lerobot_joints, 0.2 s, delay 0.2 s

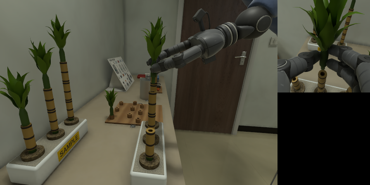R joints 133 5 -114 116 -65 -34 -80, 809 169 299, 89 17 -42, 19 -98 1, 10, tips 0 -17 176, 15 15 178, -15 16 178. Torso joints 464. Base. Camera 796 566 344, 15 -94 -29, -99 -16 1
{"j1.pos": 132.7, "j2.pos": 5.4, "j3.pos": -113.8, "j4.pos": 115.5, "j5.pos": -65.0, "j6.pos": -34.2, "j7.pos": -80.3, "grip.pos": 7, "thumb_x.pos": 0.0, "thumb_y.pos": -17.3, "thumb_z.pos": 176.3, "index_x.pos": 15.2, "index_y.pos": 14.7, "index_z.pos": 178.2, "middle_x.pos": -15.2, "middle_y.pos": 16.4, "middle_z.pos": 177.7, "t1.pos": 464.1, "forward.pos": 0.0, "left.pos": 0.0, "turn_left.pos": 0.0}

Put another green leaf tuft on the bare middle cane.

{"j1.pos": 132.6, "j2.pos": 5.5, "j3.pos": -113.9, "j4.pos": 115.8, "j5.pos": -65.1, "j6.pos": -34.5, "j7.pos": -80.2, "grip.pos": 0, "thumb_x.pos": 0.0, "thumb_y.pos": -10.3, "thumb_z.pos": 173.7, "index_x.pos": 15.2, "index_y.pos": 9.2, "index_z.pos": 176.6, "middle_x.pos": -15.2, "middle_y.pos": 11.5, "middle_z.pos": 175.9, "t1.pos": 463.8, "forward.pos": 0.2, "left.pos": -0.2, "turn_left.pos": 0.0}
